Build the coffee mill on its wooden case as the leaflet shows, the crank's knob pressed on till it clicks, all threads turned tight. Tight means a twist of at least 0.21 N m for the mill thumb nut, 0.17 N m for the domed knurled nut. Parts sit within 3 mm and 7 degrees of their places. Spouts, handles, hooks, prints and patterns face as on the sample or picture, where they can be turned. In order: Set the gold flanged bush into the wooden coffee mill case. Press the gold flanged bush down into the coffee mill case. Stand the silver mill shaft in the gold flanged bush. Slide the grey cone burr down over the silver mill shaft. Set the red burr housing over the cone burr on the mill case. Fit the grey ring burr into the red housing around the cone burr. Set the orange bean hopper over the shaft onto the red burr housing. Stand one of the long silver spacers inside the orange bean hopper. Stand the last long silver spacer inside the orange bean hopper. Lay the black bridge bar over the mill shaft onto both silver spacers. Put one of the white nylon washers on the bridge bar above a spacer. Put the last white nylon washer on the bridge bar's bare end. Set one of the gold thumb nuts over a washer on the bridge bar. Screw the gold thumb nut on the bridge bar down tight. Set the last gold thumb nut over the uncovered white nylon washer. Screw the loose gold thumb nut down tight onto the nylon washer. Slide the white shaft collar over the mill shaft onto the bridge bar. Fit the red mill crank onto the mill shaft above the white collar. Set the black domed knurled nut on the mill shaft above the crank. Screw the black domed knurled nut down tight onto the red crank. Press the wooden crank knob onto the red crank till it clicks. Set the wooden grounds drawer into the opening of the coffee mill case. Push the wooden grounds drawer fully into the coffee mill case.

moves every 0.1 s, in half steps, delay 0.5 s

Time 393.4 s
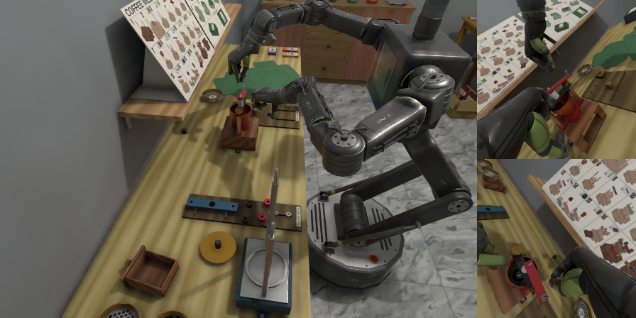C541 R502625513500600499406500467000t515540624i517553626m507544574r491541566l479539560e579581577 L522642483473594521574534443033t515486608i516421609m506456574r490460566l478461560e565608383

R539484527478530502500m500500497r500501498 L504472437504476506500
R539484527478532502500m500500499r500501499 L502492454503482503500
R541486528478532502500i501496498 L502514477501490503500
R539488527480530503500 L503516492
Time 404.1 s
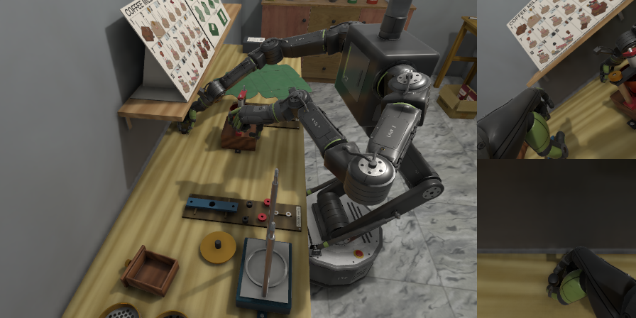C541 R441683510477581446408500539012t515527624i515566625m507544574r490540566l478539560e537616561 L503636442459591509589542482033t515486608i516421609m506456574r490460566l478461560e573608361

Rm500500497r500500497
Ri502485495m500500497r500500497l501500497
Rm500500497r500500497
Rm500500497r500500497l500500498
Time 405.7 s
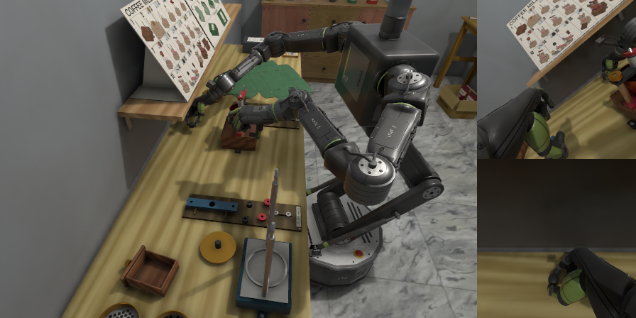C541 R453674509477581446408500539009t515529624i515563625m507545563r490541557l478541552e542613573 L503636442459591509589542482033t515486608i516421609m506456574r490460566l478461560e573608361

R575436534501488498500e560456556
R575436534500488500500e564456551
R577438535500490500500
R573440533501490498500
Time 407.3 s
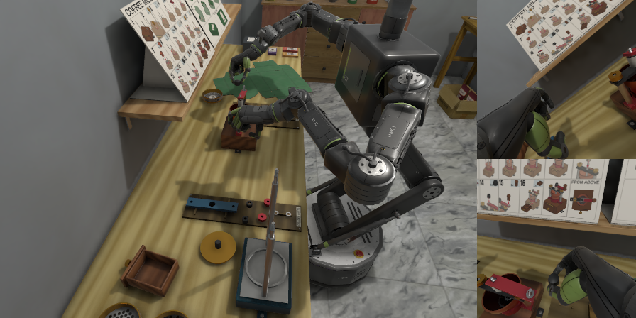C541 R500636531488581442402499520010t515529624i515563625m507545563r490543556l478542550e583593610 L503636442459591509589542482033t515486608i516421609m506456574r490460566l478461560e573608361

B455506447
B459505451
B471503465
B487502484
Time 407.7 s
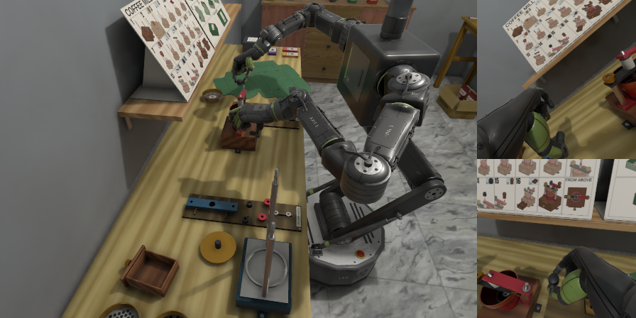C541 R505637535486581443403500524010t515529624i515563625m507545563r490543556l478542550e589593611 L505637446460591510588541478033t515486608i516421609m506456574r490460566l478461560e573608362

hold
hold
hold
hold
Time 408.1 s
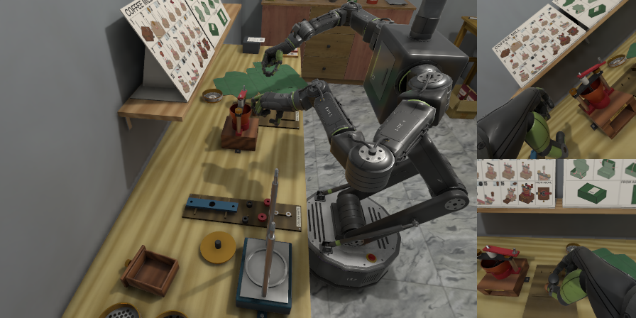C541 R536635551476581446408499538010t515529624i515563625m507545563r490543556l478542550e628593613 L522635463460590516583543465033t515486608i516421609m506456574r490460566l478461560e574608370

R509492499500500500500
hold
hold
hold
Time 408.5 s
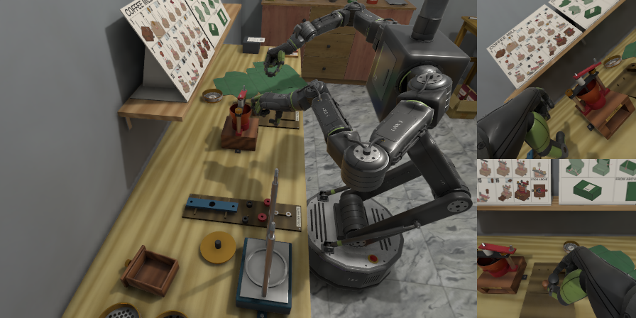C541 R536637551477581446408500539010t515529624i515563625m507545563r490543556l478542550e633593613 L521637464462591517584542464033t515486608i516421609m506456574r490460566l478461560e574608371

hold
R503512480 L496490482501504503500
R507528458 L489482460502510505500
R508544437 L480476439504516506500
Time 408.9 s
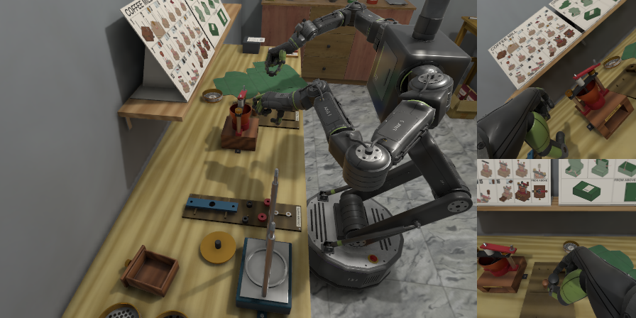C541 R537636552477581446408500539010t515529624i515563625m507545563r490543556l478542550e634593613 L522636464461591517583542464033t515486608i516421609m506456574r490460566l478461560e574608371

R508556422 L474474426504520506500
R508562415t503515496 L472476421504520506500
R508564415 L475482429506518507500
R508564415 L485498454504512506500
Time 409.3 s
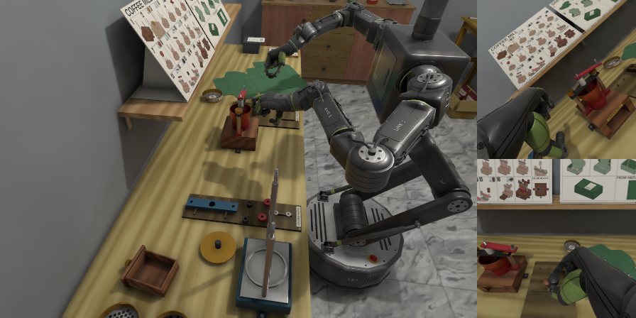C541 R537638549477581446408500539010t515529624i515563625m507545563r490543556l478542550e633593613 L521635462461590518582543462033t515486608i516421609m506456574r490460566l478461560e575608369

R510564416e427550460 L494516481
R509564418e430554453 L500516496500502500500
R509564418e438562447
R509566422e447566442
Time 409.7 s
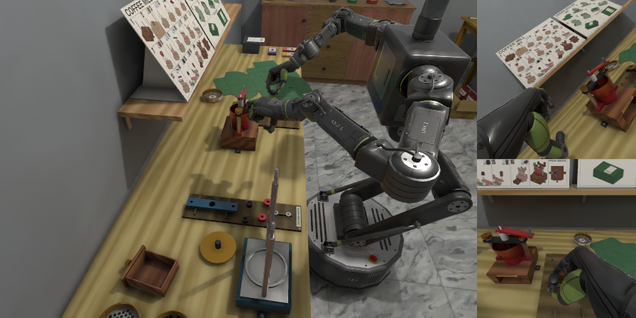C541 R539651532477581446408500539010t516529624i515563625m507545563r490543556l478542550e621599610 L515630446460588526574548452033t515486608i516421609m506456574r490460566l478461560e590601357

R509562431e460562447
R508554456e478546462
R504542482e494528481
R503522497497502501500e500514494
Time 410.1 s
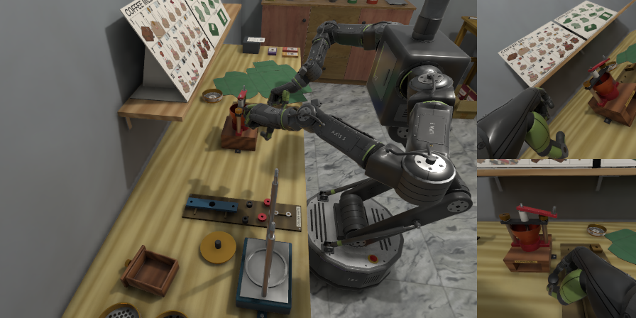C541 R540666513478581446408500539010t516529624i515563625m507545563r490543556l478542550e605610601 L513632442460587529571549450033t515486608i516421609m506456574r490460566l478461560e595600354

Re501504498
R501498503500500500500 L502498501
hold
R502498501
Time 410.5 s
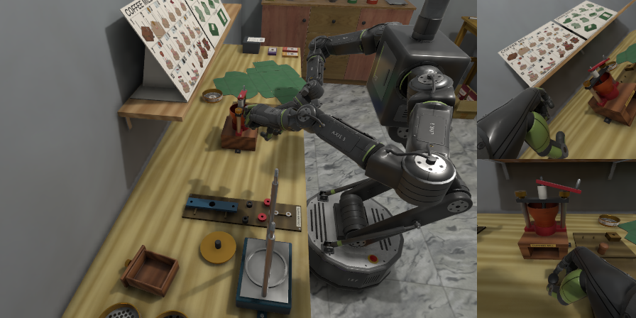C541 R542679501477581446408500539010t516529624i515563625m507545563r490543556l478542550e596623590 L513632441460587529571550450033t515486608i516421609m506456574r490460566l478461560e595600354

R504500501
R506504502
R506506502501500498500
R504506501
